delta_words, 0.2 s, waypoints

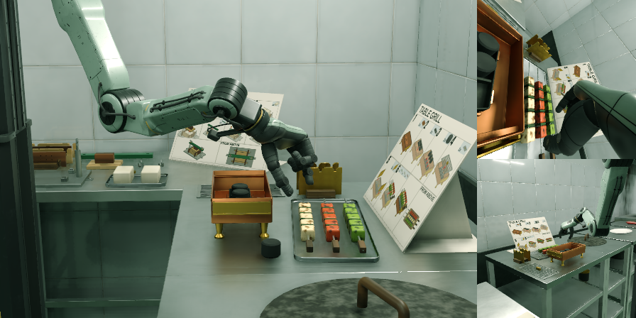R 132 396 1451, 38 90 -21, 66 -11 74, 37, tips 19 18 149, 19 94 150, 8 53 90, -14 49 79. Base. Camera 529, 0 23 97, 100 1 0

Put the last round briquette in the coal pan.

R left 27 down 20 near 43 tipnear 1 ccw 6 tipleft 1 open 1t500500500i500501500m500500500r500500500 B500500500
